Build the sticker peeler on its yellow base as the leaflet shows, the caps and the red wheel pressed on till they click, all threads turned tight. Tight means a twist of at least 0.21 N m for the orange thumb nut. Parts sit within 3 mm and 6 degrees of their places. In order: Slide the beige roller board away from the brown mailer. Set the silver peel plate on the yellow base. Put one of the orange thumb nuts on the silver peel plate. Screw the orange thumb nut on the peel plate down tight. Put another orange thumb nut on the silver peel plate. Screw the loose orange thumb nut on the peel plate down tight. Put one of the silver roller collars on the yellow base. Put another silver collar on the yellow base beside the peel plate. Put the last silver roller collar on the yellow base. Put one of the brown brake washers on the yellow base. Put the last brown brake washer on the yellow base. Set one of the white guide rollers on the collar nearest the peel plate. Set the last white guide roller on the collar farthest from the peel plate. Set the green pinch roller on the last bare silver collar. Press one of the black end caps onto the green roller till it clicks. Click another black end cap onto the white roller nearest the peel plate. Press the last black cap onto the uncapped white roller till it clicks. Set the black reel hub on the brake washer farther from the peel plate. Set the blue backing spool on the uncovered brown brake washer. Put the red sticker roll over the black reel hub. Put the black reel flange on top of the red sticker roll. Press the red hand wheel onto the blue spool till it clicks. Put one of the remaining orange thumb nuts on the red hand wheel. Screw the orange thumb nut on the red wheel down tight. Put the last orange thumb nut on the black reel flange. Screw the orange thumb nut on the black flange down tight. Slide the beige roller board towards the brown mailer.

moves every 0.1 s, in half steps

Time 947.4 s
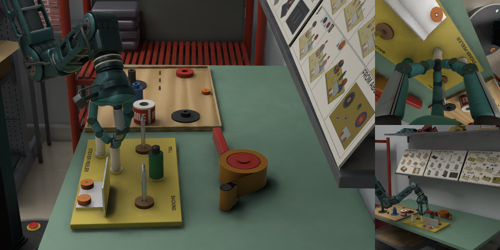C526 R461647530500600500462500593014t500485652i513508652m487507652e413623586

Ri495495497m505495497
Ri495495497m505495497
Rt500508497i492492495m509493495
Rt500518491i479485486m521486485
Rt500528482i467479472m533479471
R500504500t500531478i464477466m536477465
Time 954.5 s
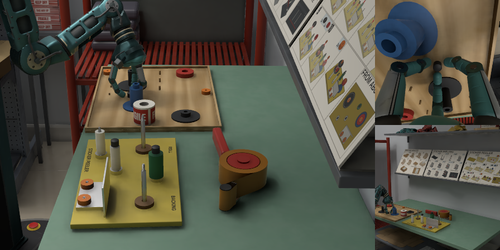C526 R459667642500600500427500568029t500477652i520511652m481511652e395631619

Rt500505500m504497500
Rt500505500i496498500m504497500
Rt500505500i496498500m504497500
Rt500505500i496498500m504497500
Rt500501500i499500500m501499500
Rt500503498i496498498m505497497
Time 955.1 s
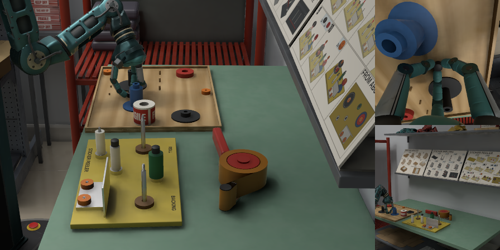C526 R459667642500600500427500568016t500485653i515508653m486508653e395631619

Rt500505497i493496496m508496495
Rm507496496
R500486500
R500458500
R508432491500500497500
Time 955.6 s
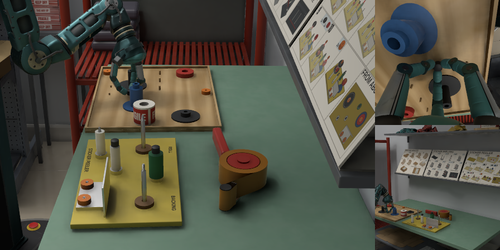C526 R459663642500600500427500568014t500485652i514508652m487507652e396631619

R520416472501504496500
R529418449501508496500
R536430426498510496500
R535446410497512497500
R532458400498514499500
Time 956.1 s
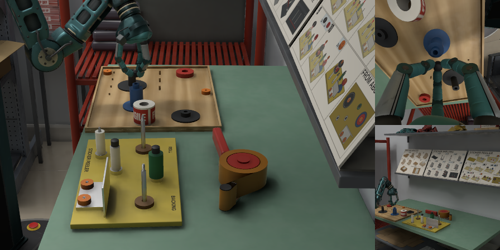C526 R466645628503600500432502573014t500485652i514508652m487507652e405629620

R526466395500514500500
R517474390497514500500
R508478391497514500500
R500482389499514502500
R494484390499514502500
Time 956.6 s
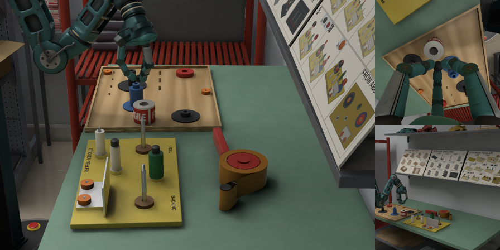C526 R470638600503600500441502581014t500485652i514508652m487507652e412628613

R487488389499514502500
R478492390499514502500
R470496391499514502500
R463500393499514502500
R458504396499514502500
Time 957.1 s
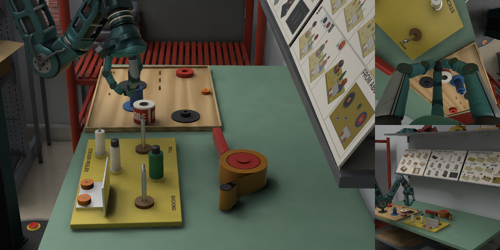C526 R463636571501600500452501588014t500485652i514508652m487507652e412627602

R452510400500514500500
R446516405500514500500
R448524422499512502500
R460530447499508502500
R477528471
